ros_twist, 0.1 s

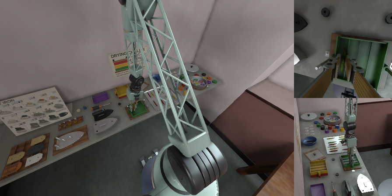R 603 40 53, 0 21 -98, 0 -98 -21, 17. Base. Head -28 49. Camera 49 174 838, 58 -31 -75, -47 -88 0

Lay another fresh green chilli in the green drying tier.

twist: {linear: {x: -0.001, y: 0.000, z: 0.111}, angular: {x: 0.00, y: 0.00, z: 0.00}}
gripper: {position: 0.017}
cmd_vel: {linear: {x: 0.000, y: 0.000}, angular: {z: 0.00}}
head: {pan: 0.00, tilt: 0.00}
